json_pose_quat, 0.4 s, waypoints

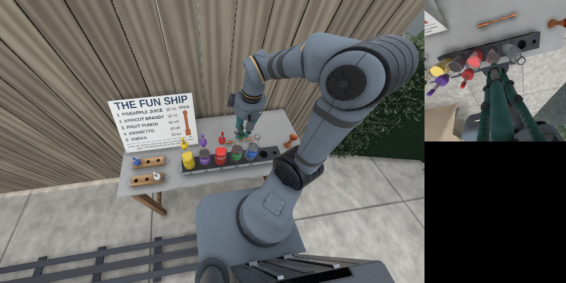R 389 -24 279, 0 0 -100, 49 -87 0, 30. Camera 9 158 839, 54 -8 -84, -15 -99 0
{"arm": {"position": [0.389, -0.024, 0.279], "rotation": [0.002, -0.967, -0.255, -0.001], "gripper": 0.030}}

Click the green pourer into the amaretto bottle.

{"arm": {"position": [0.390, -0.024, 0.269], "gripper": 0.018}}
